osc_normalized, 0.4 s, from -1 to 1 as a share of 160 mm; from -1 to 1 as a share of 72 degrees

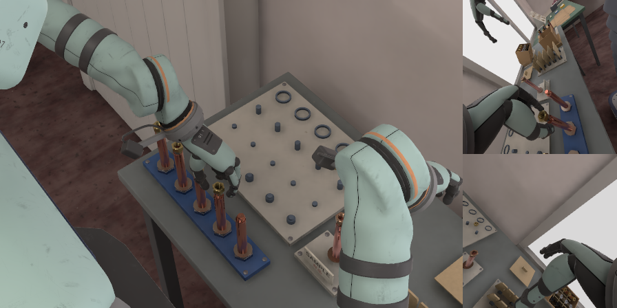R 449 -130 269, 0 0 -100, 100 0 0, 81, tips 13 -10 103, 18 89 104, 3 90 105. L 345 145 120, -2 1 -100, -53 85 1, 16, tips 13 -19 105, 13 -60 106, 5 -37 62. Base. Camera 2 -404 998, 35 52 -78, 79 -61 -4

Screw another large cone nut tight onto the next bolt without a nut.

[-0.001, 0.002, 0.001, 0.000, 0.000, 0.000, -1.00, 0.000, 0.000, 0.000, 0.000, 0.000, 0.000, 0.000, 0.000, 0.000, 0.008, 0.005, 0.008, 0.001, -0.001, 0.620, 0.60, 0.000, 0.000, 0.000, 0.000, 0.000, 0.000, 0.000, 0.000, 0.000, 0.000, 0.000, 0.000]
